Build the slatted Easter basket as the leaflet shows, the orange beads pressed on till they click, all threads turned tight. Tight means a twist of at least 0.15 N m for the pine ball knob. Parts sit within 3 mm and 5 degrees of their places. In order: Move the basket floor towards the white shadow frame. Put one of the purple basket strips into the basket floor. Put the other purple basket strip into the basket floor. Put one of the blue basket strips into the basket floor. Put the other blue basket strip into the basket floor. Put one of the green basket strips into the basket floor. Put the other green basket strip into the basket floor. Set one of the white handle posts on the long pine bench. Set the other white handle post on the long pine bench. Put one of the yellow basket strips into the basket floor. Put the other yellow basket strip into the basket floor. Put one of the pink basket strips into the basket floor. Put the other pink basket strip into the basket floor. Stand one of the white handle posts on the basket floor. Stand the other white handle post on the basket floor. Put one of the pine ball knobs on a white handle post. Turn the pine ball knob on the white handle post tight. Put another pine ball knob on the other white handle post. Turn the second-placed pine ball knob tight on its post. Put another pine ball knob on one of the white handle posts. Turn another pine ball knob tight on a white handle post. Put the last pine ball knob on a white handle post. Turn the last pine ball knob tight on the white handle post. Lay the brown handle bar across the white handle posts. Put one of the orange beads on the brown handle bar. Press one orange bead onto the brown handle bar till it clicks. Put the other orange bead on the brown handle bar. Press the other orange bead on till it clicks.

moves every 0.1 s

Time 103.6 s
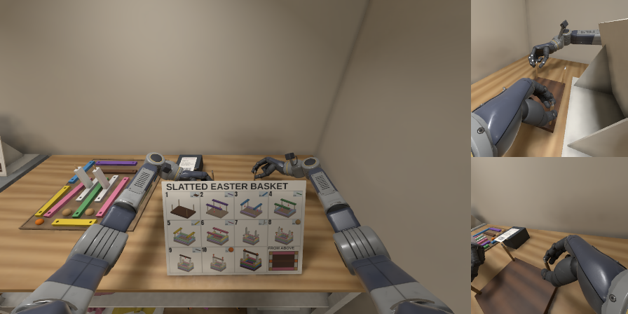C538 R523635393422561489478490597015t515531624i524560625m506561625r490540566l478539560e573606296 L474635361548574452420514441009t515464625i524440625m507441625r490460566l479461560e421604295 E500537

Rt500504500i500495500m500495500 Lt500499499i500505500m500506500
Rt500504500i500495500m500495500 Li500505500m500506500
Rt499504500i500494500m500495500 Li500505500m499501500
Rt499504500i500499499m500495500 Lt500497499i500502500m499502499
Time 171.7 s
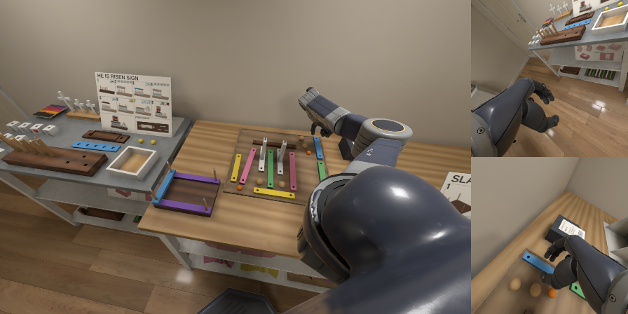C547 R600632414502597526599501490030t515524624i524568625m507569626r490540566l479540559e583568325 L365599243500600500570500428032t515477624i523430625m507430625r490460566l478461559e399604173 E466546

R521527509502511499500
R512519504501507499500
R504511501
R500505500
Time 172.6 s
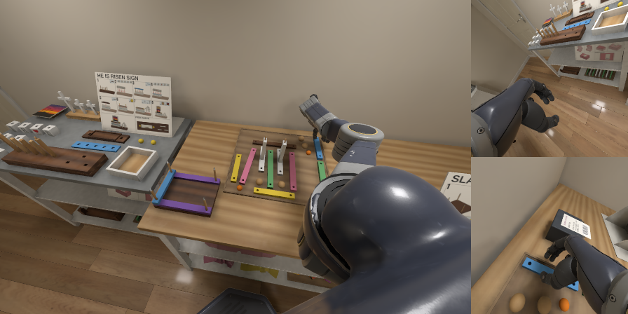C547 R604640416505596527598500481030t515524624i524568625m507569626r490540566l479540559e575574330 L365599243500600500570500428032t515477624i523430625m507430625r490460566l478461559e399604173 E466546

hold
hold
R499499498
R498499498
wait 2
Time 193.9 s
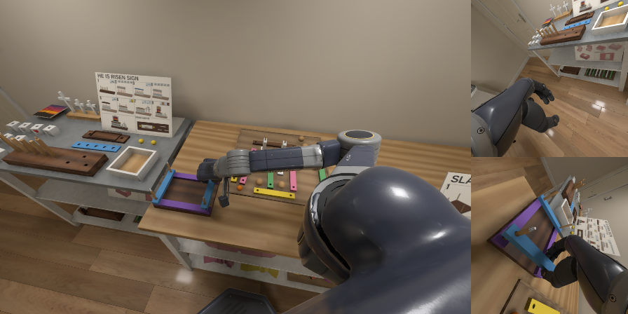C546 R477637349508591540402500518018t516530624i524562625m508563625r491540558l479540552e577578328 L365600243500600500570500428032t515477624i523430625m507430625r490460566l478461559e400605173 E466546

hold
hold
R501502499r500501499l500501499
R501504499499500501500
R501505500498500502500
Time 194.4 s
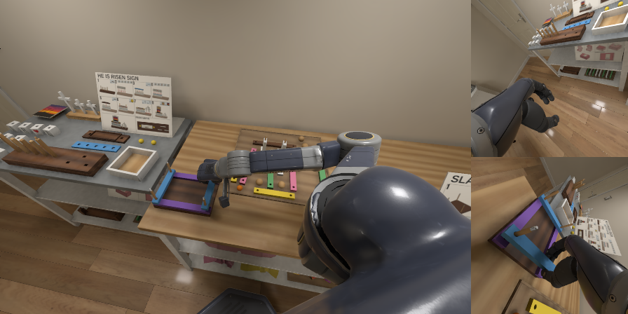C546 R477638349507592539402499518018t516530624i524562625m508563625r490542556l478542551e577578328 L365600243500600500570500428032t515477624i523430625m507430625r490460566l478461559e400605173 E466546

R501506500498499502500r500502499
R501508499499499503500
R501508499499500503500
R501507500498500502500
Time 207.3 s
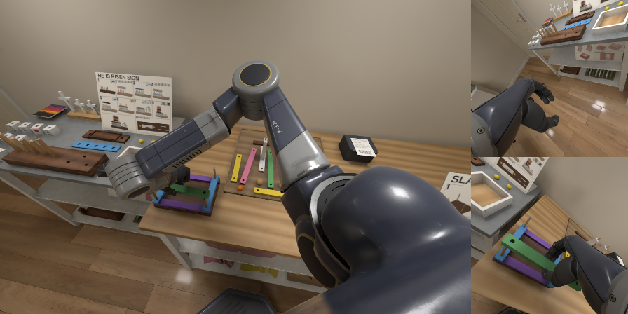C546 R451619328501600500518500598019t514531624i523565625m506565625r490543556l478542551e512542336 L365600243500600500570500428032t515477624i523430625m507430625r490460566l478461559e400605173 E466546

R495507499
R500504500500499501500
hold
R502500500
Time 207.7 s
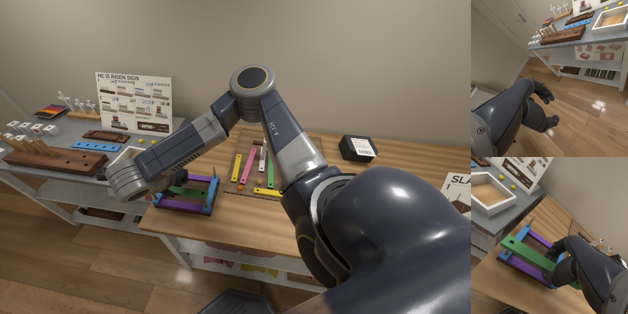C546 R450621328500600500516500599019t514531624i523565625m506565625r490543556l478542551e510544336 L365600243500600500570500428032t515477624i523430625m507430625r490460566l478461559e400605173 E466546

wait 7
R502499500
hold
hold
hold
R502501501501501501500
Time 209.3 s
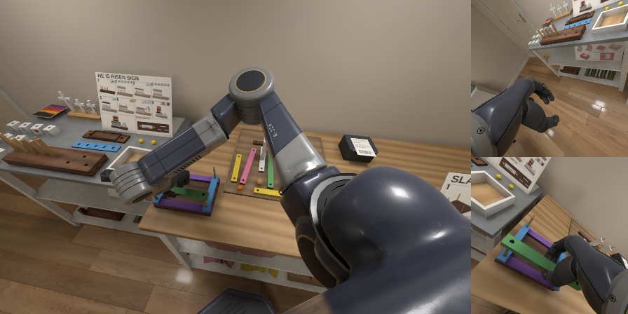C546 R450624329499600502518498598019t515531624i523565625m506565625r490543556l478542551e510545336 L365600243500600500570500428032t515477624i523430625m507430625r490460566l478461559e400605173 E466546

R501505499
R502504499
R502503499
hold
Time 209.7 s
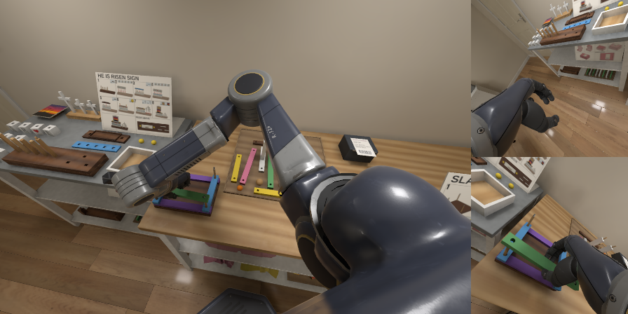C546 R450625329499600502518498598019t515531624i523565625m506565625r490543556l478542551e509547336 L365600243500600500570500428032t515477624i523430625m507430625r490460566l478461559e400605173 E466546

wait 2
R501498500
R501495500
R501491500
R502489499
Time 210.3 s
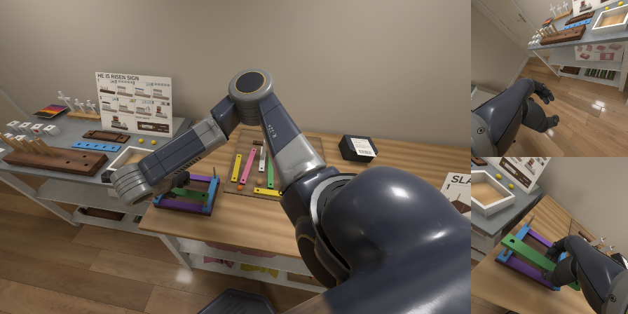C546 R450623329499600502518498598019t515531624i523565625m506565625r490543556l478542551e510546336 L365600243500600500570500428032t515477624i523430625m507430625r490460566l478461559e400605173 E466546

R502491500
R501493500
R501496500e500495499
hold
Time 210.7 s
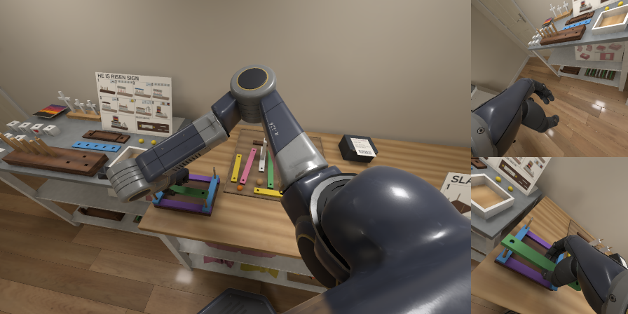C546 R450620329499600502518498598019t515531624i523565625m506565625r490543556l478542551e510544336 L365600243500600500570500428032t515477624i523430625m507430625r490460566l478461559e400605173 E466546

hold
hold
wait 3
R501502500500499501500
R501504500
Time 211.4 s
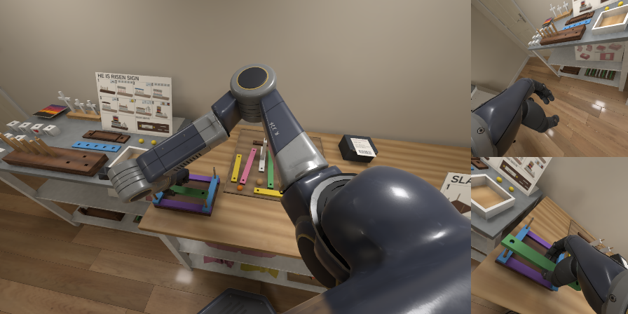C546 R450621329499600502517499598019t515531624i523565625m506565625r490543556l478542551e510544336 L365600243500600500570500428032t515477624i523430625m507430625r490460566l478461559e400605173 E466546

R502506499499499500500
R501507499499498500500
R501507500
R501506500
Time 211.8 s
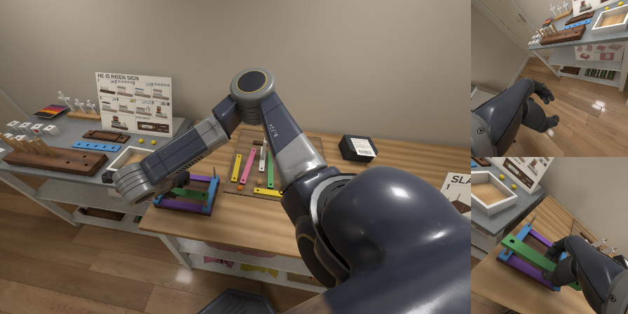C546 R450624329499600501516499599019t515531624i523565625m506565625r490543556l478542551e511546336 L365600243500600500570500428032t515477624i523430625m507430625r490460566l478461559e400605173 E466546

R502504500
R502502500
hold
Rt501519494
hold
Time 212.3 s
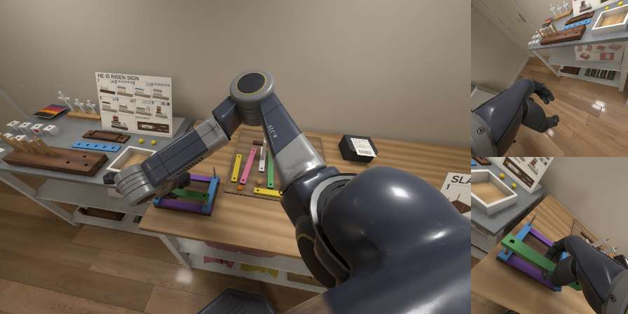C546 R450625329499600501516499599019t515531624i523565625m506565625r490543556l478542551e510547337 L365600243500600500570500428032t515477624i523430625m507430625r490460566l478461559e400605173 E466546

R501500499
hold
hold
R501501500t502522492i499488496m500488495
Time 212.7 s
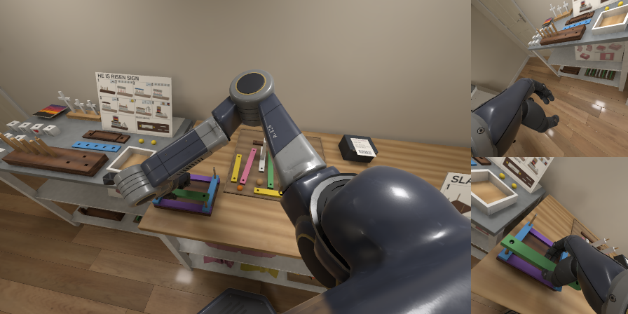C546 R450626329499600501516499599019t514531624i523565625m506565625r490543556l478542551e510547337 L365600243500600500570500428032t515477624i523430625m507430625r490460566l478461559e400605173 E466546

R501505500t502527489i499486495m500486494
R501511499t502528489
R501517499t503529489i498485495m499485494e496508500
R501521499500500500500e494510499
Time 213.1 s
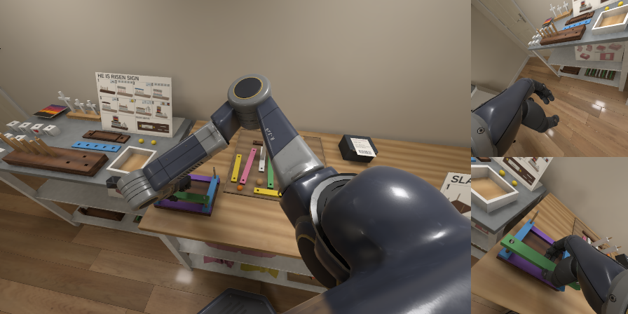C546 R450630329499600501516499599018t515531624i524564625m507564625r490543556l478542551e509549337 L365600243500600500570500428032t515477624i523430625m507430625r490460566l478461559e400605173 E466546

R501522499e494511499
R501519500e496513500
R501515500e497510500
R501509500
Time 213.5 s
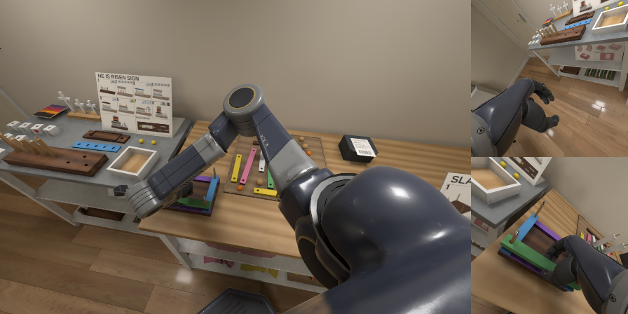C546 R450639329499600501516499599018t515531624i524564625m507564625r490543556l478542551e507554336 L365600243500600500570500428032t515477624i523430625m507430625r490460566l478461559e400605173 E466546

R501505499
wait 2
Rt501515495i499492498m499492497
Rt499500500i500499500m500499500
Rt500498500i500501500m500501500
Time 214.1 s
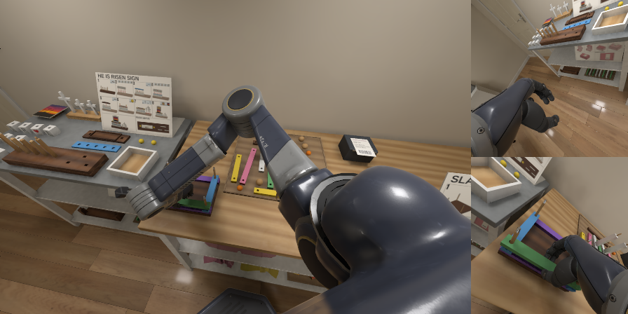C546 R450640329499600501516499599021t514529624i524565625m506565625r490543556l478542551e507555336 L365600243500600500570500428032t515477624i523430625m507430625r490460566l478461559e400605173 E466546

Rt500498500i500503500m500503500
Rt500498500
Rm500502500
Rt500498500m501500500r500499501l500500501
Ri500499500m500499500r500498504l500498504
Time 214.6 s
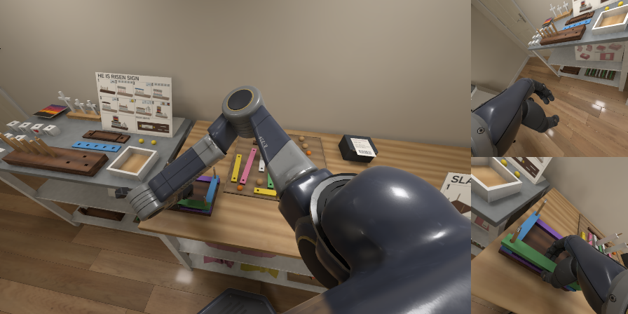C546 R450641328499600501516499599026t514527624i524568625m507567625r490543556l478542551e507555336 L365600243500600500570500428032t515477624i523430625m507430625r490460566l478461559e400605173 E466546

R502496500m500499500r500499503l500499503
R502491500i500499500m499500500r500498506l501498505
R503485501500501500500t501500500i500501500l501499504
R505478502500502500500r500499505l501499504
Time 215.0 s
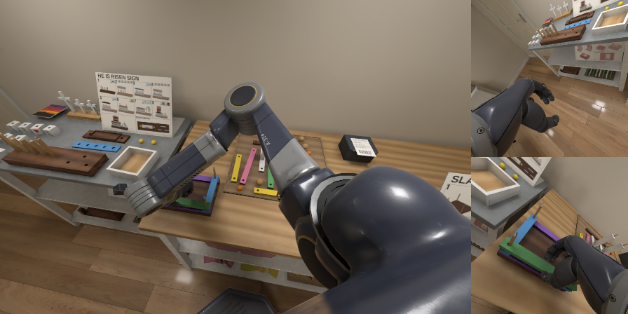C546 R451636329499600501517499599026t515526624i524567625m506567625r490540563l479539557e508553337 L365600243500600500570500428032t515477624i523430625m507430625r490460566l478461559e400605173 E466546

R514477506500506500500r500500502e512487503
R526483513500513500500r500500502l500500502e519487505
R538490519500519500500r500500502e526492507
R547495524500523500500e535495509
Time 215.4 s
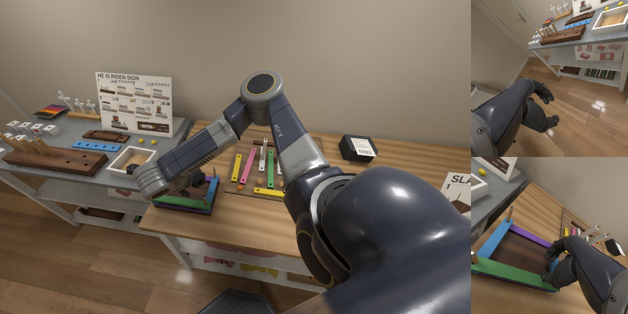C546 R461629334499600501534499594027t515526624i524568625m506567625r490540565l479539559e516548339 L365600243500600500570500428032t515477624i523430625m507430625r490460566l478461559e400605173 E466546

R551497527499525500500e539497508
R552497527499525500500e538498505
R551497526500525499500e537498503
R551497526500526499500e538498501
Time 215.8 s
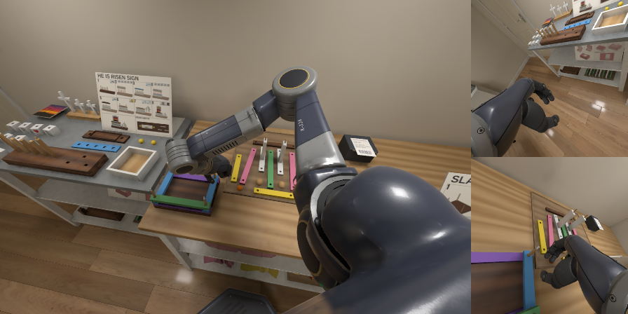C547 R483628346499600501567500575027t515526624i524568625m506567625r490540566l479539559e534547341 L365600243500600500570500428032t515477624i523430625m507430625r490460566l478461559e400605173 E466546

R552498526500526500500e538497498
R552500526500526500500
R551501526500525499500
R551503526500525499500e532502494
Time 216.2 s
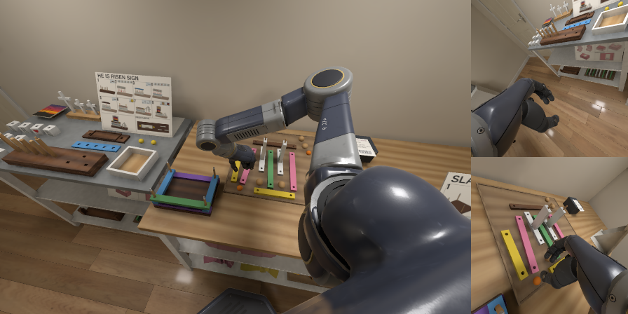C547 R508628359500600501592500539027t515526624i524568625m506567625r490540566l479539559e551546340 L365600243500600500570500428032t515477624i523430625m507430625r490460566l478461559e400605173 E466546

R551506526500525500500e530503493
R550510526500525500500e525507494
R547515524500524500500e520510495
R544519522500522500500
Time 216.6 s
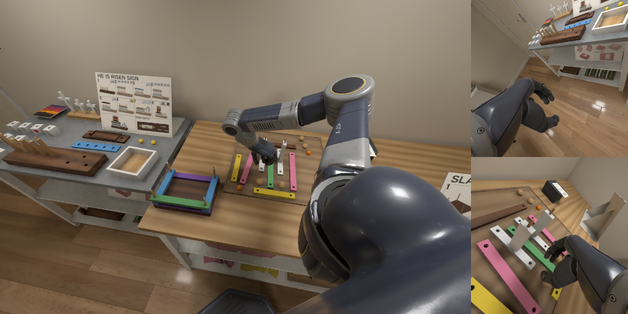C547 R529634370500600500600500502027t515526624i524568625m506567625r490540566l479539559e562549337 L365600243500600500570500428032t515477624i523430625m507430625r490460566l478461559e400605173 E466546

R536520518500518500500
R525519512501512500500
R514514507501507499500
R506508502
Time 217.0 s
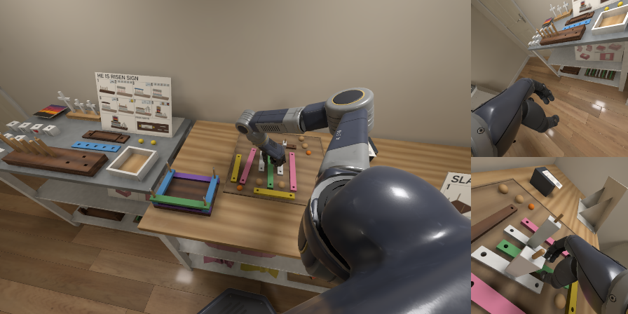C547 R539641375500600500599500485027t515526624i524568625m506567625r490540566l479539559e566556336 L365600243500600500570500428032t515477624i523430625m507430625r490460566l478461559e400605173 E466546

R501504499
hold
R500500499
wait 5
R500499499
hold
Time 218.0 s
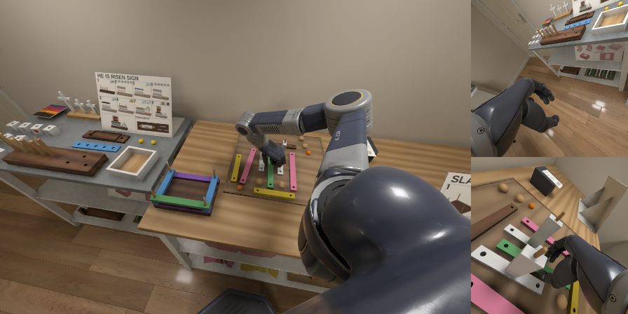C547 R539642375500600501599500486027t515526624i524568625m506567625r490540566l479539559e566557336 L365600243500600500570500428032t515477624i523430625m507430625r490460566l478461559e400605173 E466546

hold
R500504499
R501508499500500501500
R502511499
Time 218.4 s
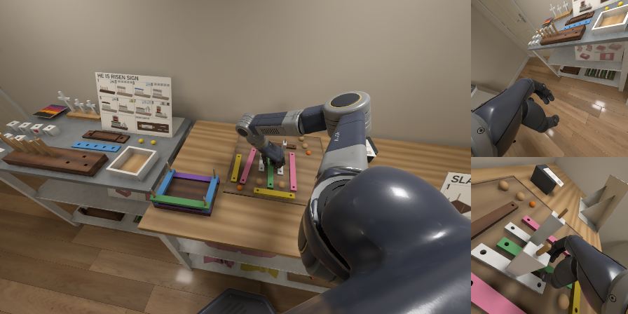C547 R539644375500600500599500485027t515526624i524568625m506567625r490540566l479539559e566558336 L365600243500600500570500428032t515477624i523430625m507430625r490460566l478461559e400605173 E466546

R502512499e496506502
R501511500e496505502
R500508500e496505502
R500506499
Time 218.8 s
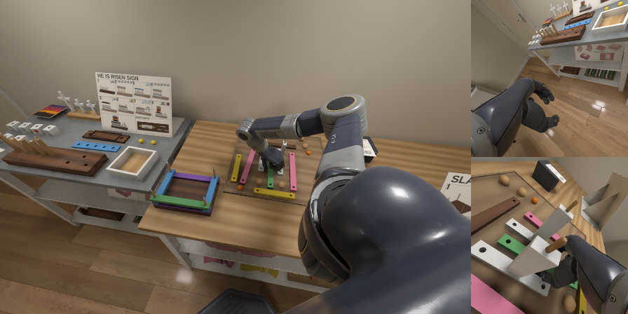C547 R539649375500600500599500485026t515526624i524568625m506566624r490540566l479539559e565560337 L365600243500600500570500428032t515477624i523430625m507430625r490460566l478461559e400605173 E466546

R500505499
Rm500502501
Rm500503502
Rm501504502
hold
Rm501505502
hold
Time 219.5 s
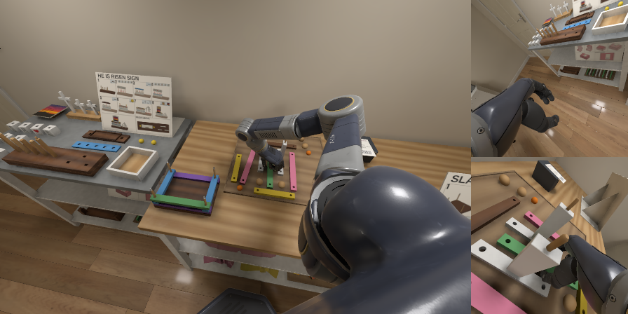C546 R539649375500600500599500485026t515526624i524568625m507566625r490540566l479539559e564561338 L365600243500600500570500428032t515477624i523430625m507430625r490460566l478461559e400605174 E466546

R501502499m500505502
R501501499m500506502
hold
hold
hold
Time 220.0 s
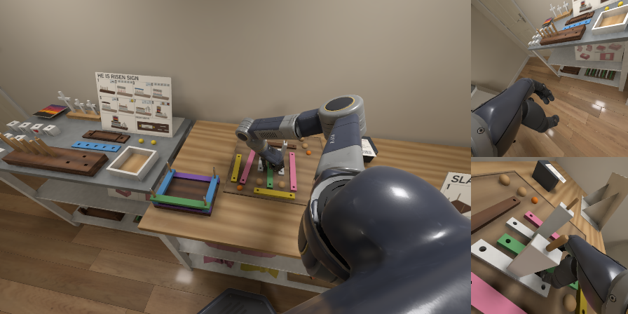C546 R539649375500600500599500485027t515526624i524568625m507568626r490540566l479539559e564561337 L365600243500600500570500428032t515477624i523430625m507430625r490460566l478461559e400605173 E466546

Rt500496500i500503500m500507500
R501502499
Rm500507500
R501502499
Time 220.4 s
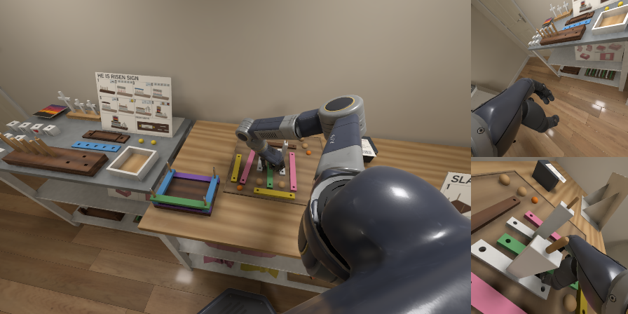C546 R539649375500600500599500485034t515523624i524571625m507574625r490540566l479539559e564561337 L365600243500600500570500428032t515477624i523430625m507430625r490460566l478461559e400605173 E466546

Rm500503501
R501502499m500501501
hold
Rm499500500
Rt500504500i500496500m500496500
Rt500505500m500495500
Ri500496500m500495500
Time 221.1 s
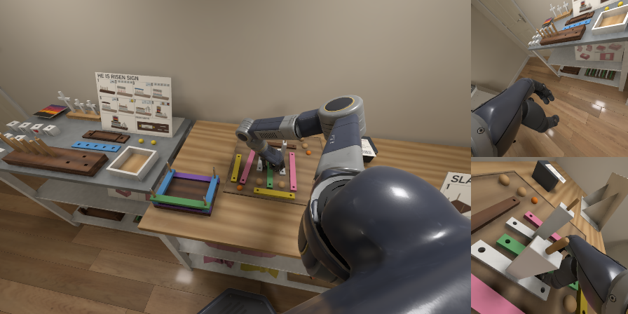C546 R539649375501600500599500485028t515526624i524567625m506571626r490540566l479539559e564561337 L365600243500600500570500428032t515477624i523430625m507430625r490460566l478461559e400605173 E466546

Rt500504500i500496500m500494500
Rt500504500i500496500m500495500
Rt500504500i500496500m500495500
Rt500503499i500499499m500499499
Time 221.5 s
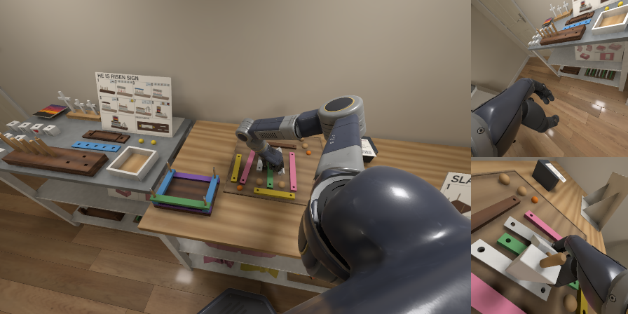C546 R539649375500600500599500485022t515528625i524565626m506565625r490540566l479539559e564561337 L365600243500600500570500428032t515477624i523430625m507430625r490460566l478461559e400605173 E466546

Rt501511497i499496499m500496498r500500498l500500498
Rt502519494i498492498m500493497r500500497
Rt502521493i498490497m500491497l501500497
R501499499t502521493i499489497m499490497r500500497
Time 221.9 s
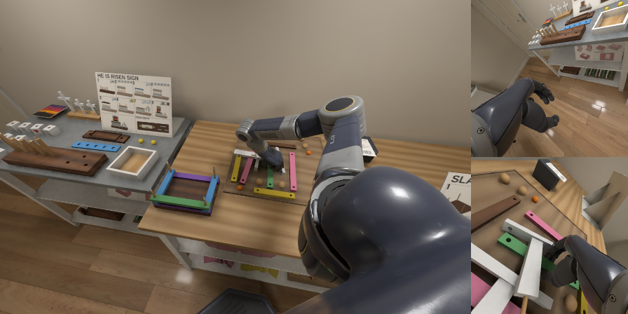C547 R539650375500600500599500486019t515530624i523564625m507564625r490540563l479539557e564561337 L365600243500600500570500428032t515477624i523430625m507430625r490460566l478461559e400605173 E466546

R501495499r500500497l501501497
R501488500
R501477500r500500497l500500498
R501469499l500500498
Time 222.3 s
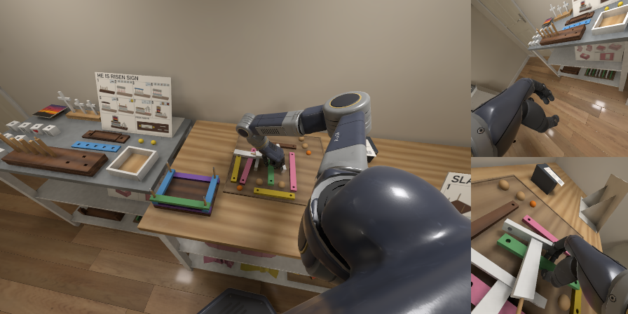C547 R539643375500600501599500486019t515530624i524564625m506564625r490540560l479540554e566558336 L365600243500600500570500428032t515477624i523430625m507430625r490460566l478461559e400605173 E466546

R500464499m500491496r500501497l500500498e503477497
R500463499e501475497
R500462499l500501498
R501463499499500500500r499501498
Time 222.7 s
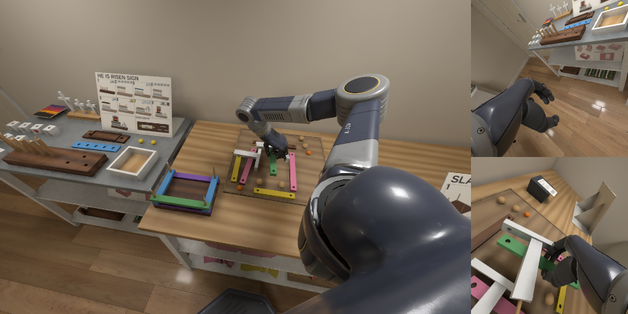C547 R539627375500600500599501486019t515530624i524564625m506564625r490541557l479540552e567548335 L365600243500600500570500428032t515477624i523430625m507430625r490460566l478461559e400605173 E466546

R501463499e506490495
R499463499500499500500e508499496
R495467498500497500500e506505498
R487474497500493500500e499507502
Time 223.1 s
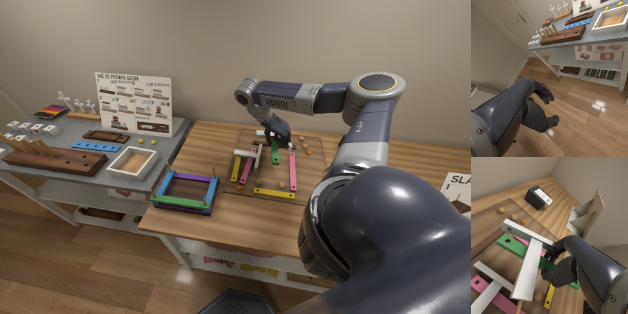C547 R537612375499600500599501489019t515530624i524564625m506564625r490542556l478541551e570546333 L365600243500600500570500428032t515477624i523430625m507430625r490460566l478461559e400605173 E466546

R472484494500485500500e490505506
R457494491500477500500e481499509
R448501490500472500500e474498511
R443504489501469500500e470497511
